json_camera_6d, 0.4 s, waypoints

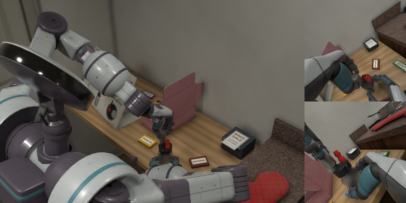R 60 264 1685, 11 -25 96, 99 5 -11, 59, tips 22 16 153, 30 96 155, 6 96 155. L 44 133 1613, 2 78 62, -68 47 -57, 21, tips 22 -36 153, 34 -79 155, 8 -77 154. Base. Camera 1299, -3 -80 -60
{"right": {"position": [0.060, 0.264, 1.685], "rotation": [0.016, -0.966, -0.258, 0.993, 0.045, -0.106], "gripper": 0.059, "thumb": [0.022, 0.016, 0.153], "index": [0.030, 0.096, 0.155], "middle": [0.006, 0.096, 0.155]}, "left": {"position": [0.044, 0.133, 1.613], "rotation": [0.735, 0.410, -0.540, -0.678, 0.468, -0.568], "gripper": 0.021, "thumb": [0.022, -0.036, 0.153], "index": [0.034, -0.079, 0.155], "middle": [0.008, -0.077, 0.154]}, "base": [0.000, 0.000, 0.000]}

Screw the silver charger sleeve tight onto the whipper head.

{"right": {"position": [0.060, 0.263, 1.684], "rotation": [0.015, -0.965, -0.260, 0.993, 0.044, -0.105], "gripper": 0.045, "thumb": [0.026, 0.051, 0.146], "index": [0.030, 0.074, 0.151], "middle": [0.006, 0.085, 0.152]}, "left": {"position": [0.044, 0.134, 1.612], "rotation": [0.182, 0.599, -0.780, -0.983, 0.137, -0.124], "gripper": 0.006, "thumb": [0.025, -0.067, 0.141], "index": [0.031, -0.060, 0.149], "middle": [0.008, -0.063, 0.148]}, "base": [0.000, 0.000, 0.000]}
